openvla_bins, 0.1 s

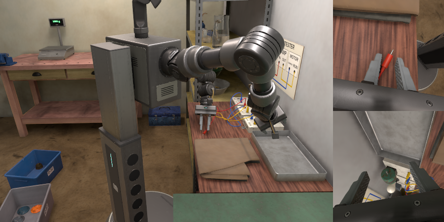R 458 64 1074, 51 36 78, -80 52 28, 77. L 202 92 1336, -8 98 -19, -98 -5 18, 26. Base. Camera 672, -3 -91 -41

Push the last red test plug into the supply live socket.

128 128 128 128 128 128 178 129 130 128 128 128 128 61 128 128 128
